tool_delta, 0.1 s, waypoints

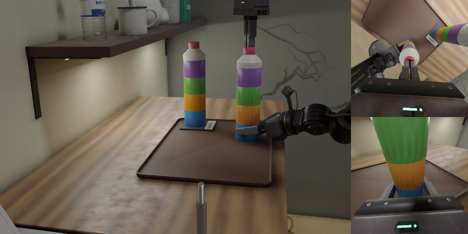R 198 358 1095, -77 27 57, 60 0 80, 68. L 202 110 1093, 0 100 0, -36 0 93, 4. Base. Camera 393, -1 28 96, 100 3 0

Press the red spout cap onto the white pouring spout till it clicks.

R501499500501500500491 L501499518500500502503 B500500500
